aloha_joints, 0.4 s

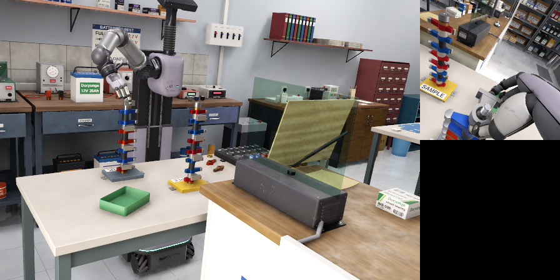R joints 144 43 -17 60 23 -53 -41, 544 -452 319, 5 42 -91, 99 -12 0, 31, tips 11 9 104, 12 67 105, 6 38 53, -9 36 46. Torso joints 810. Base. Camera 1915 -1070 586, -77 58 -26, 58 81 10
[2.520, 0.758, -0.292, 1.055, 0.398, -0.920, -0.717, 0.38, 0.011, 0.009, 0.104, 0.012, 0.067, 0.105, 0.006, 0.038, 0.053, -0.009, 0.036, 0.046, 0.810, 0.000, 0.000, 0.000]

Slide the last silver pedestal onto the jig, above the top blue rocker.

[2.437, 0.798, -0.228, 1.003, 0.394, -0.961, -0.793, 0.20, 0.013, 0.024, 0.102, 0.014, 0.052, 0.103, 0.006, 0.038, 0.053, -0.009, 0.036, 0.046, 0.810, 0.000, 0.000, 0.000]
